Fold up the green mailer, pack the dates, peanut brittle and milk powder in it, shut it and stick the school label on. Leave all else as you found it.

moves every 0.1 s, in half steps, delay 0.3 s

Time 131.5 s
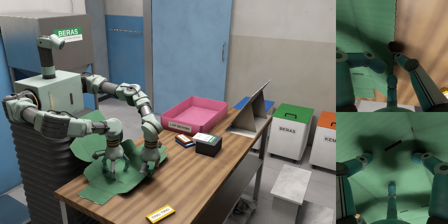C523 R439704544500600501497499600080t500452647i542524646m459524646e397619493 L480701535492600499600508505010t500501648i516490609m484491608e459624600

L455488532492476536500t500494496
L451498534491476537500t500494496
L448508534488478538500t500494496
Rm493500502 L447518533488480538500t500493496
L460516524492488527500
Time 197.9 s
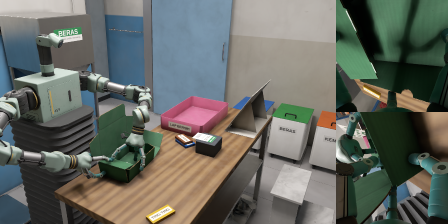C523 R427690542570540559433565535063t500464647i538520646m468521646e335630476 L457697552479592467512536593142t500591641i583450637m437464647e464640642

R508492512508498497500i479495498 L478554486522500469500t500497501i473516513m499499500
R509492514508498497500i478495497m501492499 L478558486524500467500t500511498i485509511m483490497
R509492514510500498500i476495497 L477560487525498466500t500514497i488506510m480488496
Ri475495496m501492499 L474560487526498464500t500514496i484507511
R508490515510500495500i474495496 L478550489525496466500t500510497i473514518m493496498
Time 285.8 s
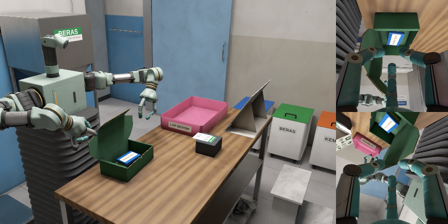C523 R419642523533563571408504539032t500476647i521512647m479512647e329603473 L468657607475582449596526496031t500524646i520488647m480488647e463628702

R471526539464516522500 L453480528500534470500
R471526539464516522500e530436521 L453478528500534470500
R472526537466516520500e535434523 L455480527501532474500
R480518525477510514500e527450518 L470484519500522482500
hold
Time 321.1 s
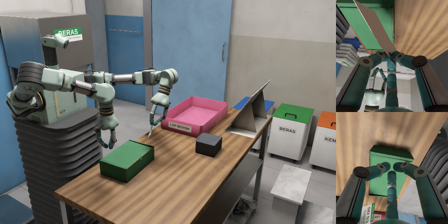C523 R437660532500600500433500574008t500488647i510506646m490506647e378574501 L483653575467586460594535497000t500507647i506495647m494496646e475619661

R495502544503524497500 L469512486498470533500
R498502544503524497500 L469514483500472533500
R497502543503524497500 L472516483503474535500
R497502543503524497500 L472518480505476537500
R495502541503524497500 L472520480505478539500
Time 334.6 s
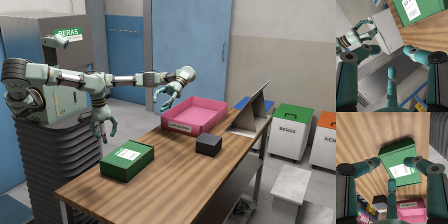C523 R434649529508600505480497598050t500467647i529516647m471516646e367570498 L493633586441549435521586546050t500533647i528484647m471484646e474624666

hold
hold
hold
hold
hold
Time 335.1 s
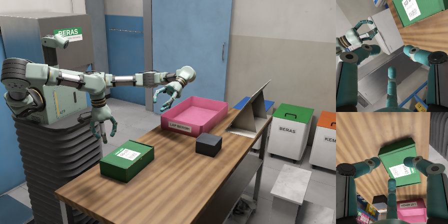C523 R434649529508600505480497598050t500467647i529516647m471516646e367570498 L493633586441549435521586546050t500533647i528484647m471484646e474624666

done
